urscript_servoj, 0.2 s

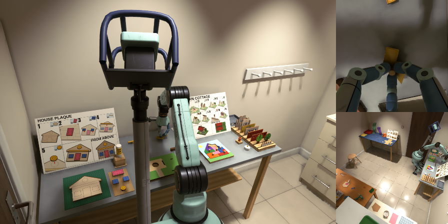R joints 5 32 82 2 54 34, 548 -49 44, 0 0 -100, 76 -65 0, 9, tips 0 -12 147, 11 6 147, -12 7 146. Torso joints 155. Base. Camera -640 329 893, 83 -29 -47, -30 -95 6
servoj([0.0898, 0.5642, 1.4343, 0.0269, 0.9479, 0.5975])
rq_move(238)
set_thumb([0.000, -0.012, 0.147])
set_index([0.011, 0.006, 0.147])
set_middle([-0.012, 0.007, 0.146])
set_torso([0.155])
set_base([0.000, 0.000, 0.0000])

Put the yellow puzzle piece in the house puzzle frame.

servoj([0.0904, 0.5365, 1.4165, 0.0261, 0.9945, 0.5984])
rq_move(255)
set_thumb([0.000, -0.008, 0.145])
set_index([0.006, 0.003, 0.144])
set_middle([-0.007, 0.004, 0.144])
